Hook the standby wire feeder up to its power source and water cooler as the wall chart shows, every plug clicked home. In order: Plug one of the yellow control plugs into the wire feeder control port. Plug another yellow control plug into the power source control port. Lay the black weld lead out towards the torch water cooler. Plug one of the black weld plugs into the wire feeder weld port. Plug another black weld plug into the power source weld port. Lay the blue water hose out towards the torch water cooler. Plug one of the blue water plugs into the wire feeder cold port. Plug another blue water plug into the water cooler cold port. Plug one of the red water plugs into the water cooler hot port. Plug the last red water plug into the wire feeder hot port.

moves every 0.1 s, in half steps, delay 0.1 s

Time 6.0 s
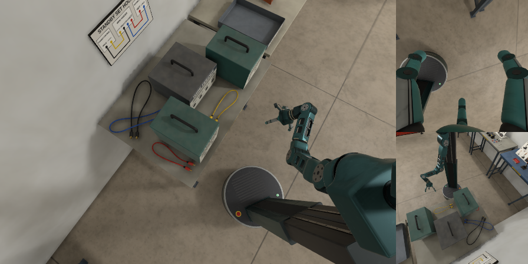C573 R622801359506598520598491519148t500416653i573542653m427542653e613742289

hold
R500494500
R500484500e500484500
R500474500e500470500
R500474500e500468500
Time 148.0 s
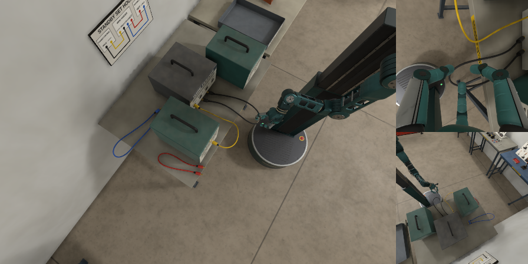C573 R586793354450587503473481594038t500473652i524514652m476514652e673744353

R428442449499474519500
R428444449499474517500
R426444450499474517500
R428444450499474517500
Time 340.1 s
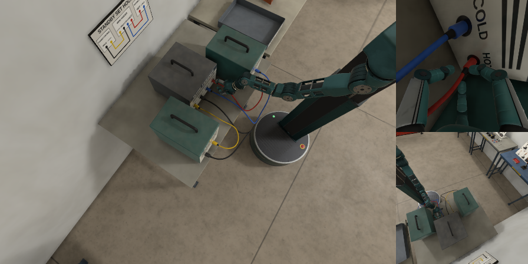C573 R527812431441559555516442580033t500475652i521512652m478513652e624760386

hold
hold
hold
R500474496
R505446489
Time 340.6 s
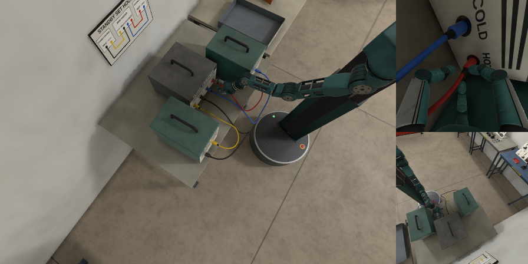C573 R527810431441559555516442580033t500475652i521512652m478513652e624760386

R522432474497502503500
R540434460495506507500t500496500i503502500m497501500
R556440448492508508500t500491500i508505500m493504500
R565446443492508508500t500486500i512507500m488507500
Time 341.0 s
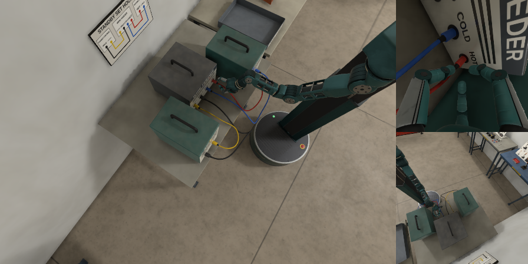C573 R533798425441559555520444581036t500473652i523513652m477513652e632766381

R568454440492508508500t500485500i513508500m487508500
R568456440492510508500
R570456440491510507500
R570458440490510509500
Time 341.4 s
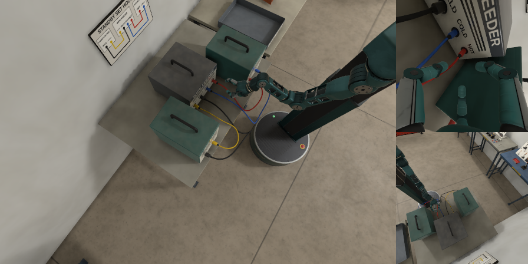C573 R549786411441559555529452583068t500457652i537521652m463521652e644773375

R568460441492508508500
R564464446492508508500
R553468455493508506500
R541476465496506505500
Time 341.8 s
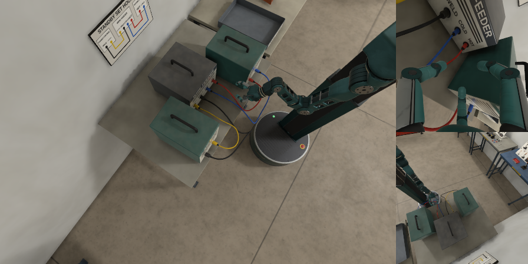C573 R561779401441559555535458584070t500457652i537521652m463522652e654776370

R522486479
R509496493
hold
hold
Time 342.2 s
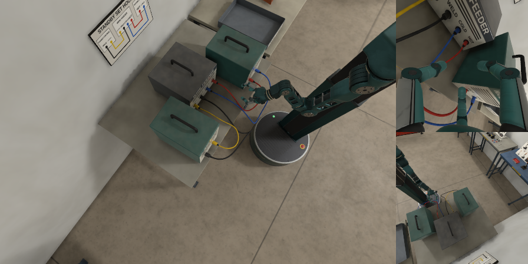C573 R565777397441559555537459583070t500457652i537521652m463522652e656776369

hold
hold
hold
hold
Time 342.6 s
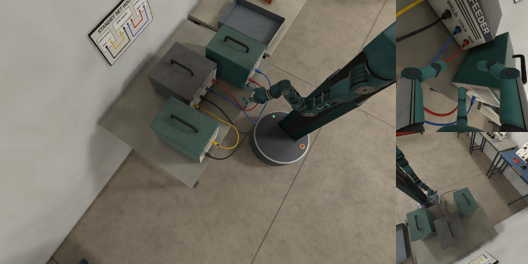C573 R565777397441559555537459583070t500457652i537521652m463522652e656776369

hold
hold
hold
hold
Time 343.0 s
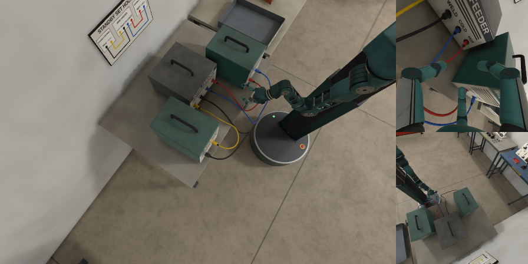C573 R565777397441559555537459583070t500457652i537521652m463522652e656776369

done
